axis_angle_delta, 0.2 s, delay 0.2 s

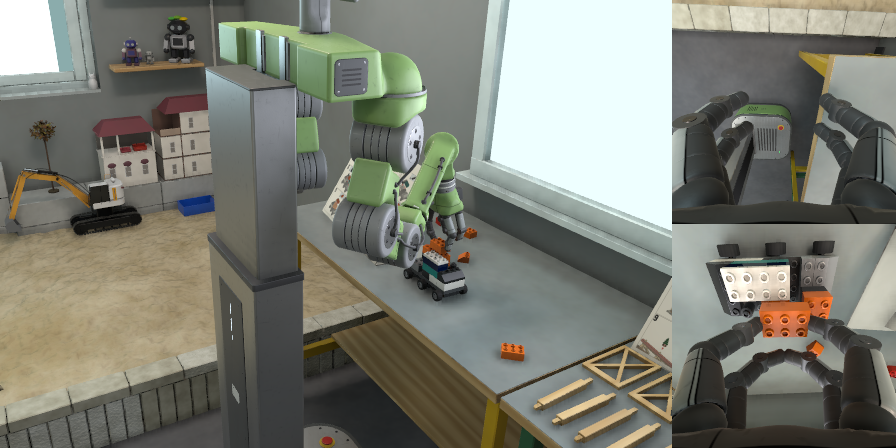R 415 -9 124, 18 0 -98, 3 100 0, 41, tips 19 -27 146, 18 30 146, -18 5 140, -18 -5 140. L 148 594 59, 0 0 -100, 100 2 0, 72, tips 18 44 147, 18 -44 146, -18 -43 147, -18 43 147. Base. Camera -559 -1125 798, 46 79 -40, 87 -49 2

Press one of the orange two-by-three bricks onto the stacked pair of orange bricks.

right position: 0.0 -0.1 -0.2; rotation: -0.22 0.36 0.91 0.5; gripper: 2.6; thumb: 0.0 3.0 -1.2; index: 0.1 -4.2 -1.9; middle: 0.0 -1.6 -0.9; ring: 0.0 1.6 -0.9
left position: 0.0 0.0 0.0; rotation: 0.03 -1.00 0.01 0.1; gripper: 7.2; thumb: 0.0 0.0 0.0; index: 0.0 0.0 0.0; middle: 0.0 0.0 0.0; ring: 0.0 0.0 0.0
base: 0.0 0.0 0.0
